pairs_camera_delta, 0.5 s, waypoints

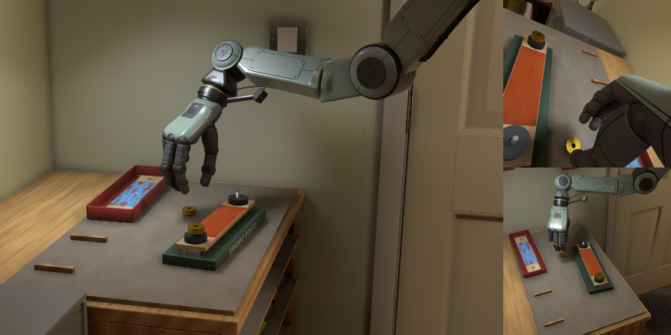R -118 28 1667, -1 96 26, -72 18 -67, 41, tips 20 26 149, 31 87 150, 9 87 149, -13 48 79. Camera 1407, 2 -96 -27

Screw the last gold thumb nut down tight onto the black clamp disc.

position x=-8 y=+21 z=+7 rotation rx=+0.3 ry=+0.0 rz=+0.6 grip=+1 thumb thumb_x=+0 thumb_y=-1 thumb_z=+0 index index_x=-1 index_y=+0 index_z=-1 middle middle_x=+0 middle_y=+0 middle_z=+1 ring ring_x=+0 ring_y=+0 ring_z=+0
